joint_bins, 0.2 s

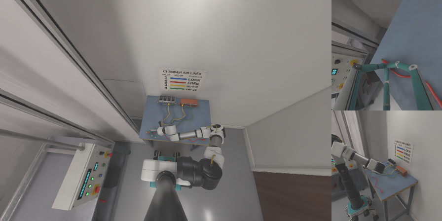R joints 55 30 -113 116 21 -27 -152, 330 193 23, 3 74 -67, -3 -67 -74, 0, tips 0 -7 196, 5 2 196, -4 2 196. Torso joints 506. Base. Camera 38 0 1150, 44 4 -89, 9 -100 0

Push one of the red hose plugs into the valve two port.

127 127 128 126 128 129 128 0 128 125 130 132 130 130 123 131 130 128 128 128 128
